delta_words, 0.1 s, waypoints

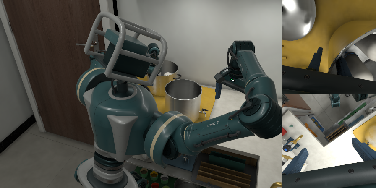R 308 598 783, 0 100 0, -67 0 74, 110. L 40 846 1327, -1 100 0, 59 0 81, 32. Base. Camera 951, -2 57 82, 100 4 0

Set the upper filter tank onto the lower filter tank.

L right 0 close 32 B500500500
